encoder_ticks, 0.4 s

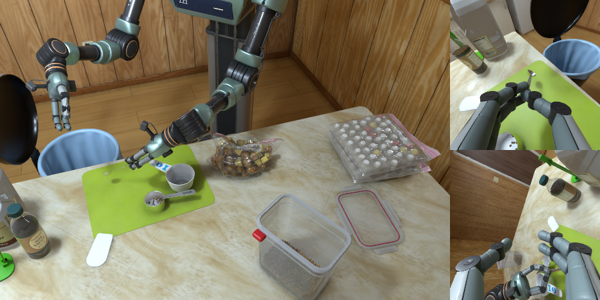R joints 29 7 89 54 -66 114, 698 -123 287, 65 67 -36, 2 -49 -87, 42, tips 0 -30 145, 12 29 147, -12 29 146. L joints 23 -7 78 40 -72 7, 631 19 126, 40 -70 -59, -92 -28 -29, 0, tips 0 2 144, 12 -2 145, -12 -4 147. Torso joints 730. Camera 1221 633 974, -63 -32 -71, -45 89 0
2375,2125,3057,2667,1299,3351,42,0,-30,145,12,29,147,-12,29,146,2304,1964,2934,2501,1227,2127,0,0,2,144,12,-2,145,-12,-4,147,730

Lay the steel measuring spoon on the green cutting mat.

2374,2125,3058,2667,1298,3351,42,0,-30,145,12,29,146,-12,29,146,2414,1948,2692,2542,1260,2365,0,0,-9,138,12,6,141,-12,7,141,730
